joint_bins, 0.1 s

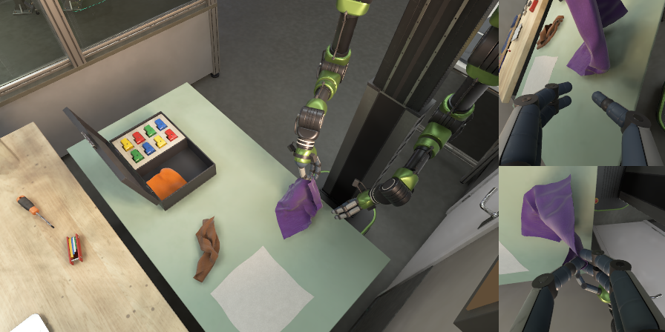R joints -24 -13 118 5 -64 -150, 390 -8 1047, -11 40 -91, -99 -6 10, 0, tips 0 -4 146, 12 5 148, -12 6 148. L joints 7 -26 107 28 -83 -17, 378 136 953, 66 -42 -62, -74 -23 -63, 29, tips 0 24 145, 12 -23 147, -12 -23 147. Torso joints 841. Base. Camera 1023 285 2084, -40 -39 -83, -73 68 3

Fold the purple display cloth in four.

128 131 130 128 124 127 0 128 128 128 128 128 128 128 128 128 137 130 124 136 121 126 59 128 128 128 128 128 128 128 128 128 128 128 128 128
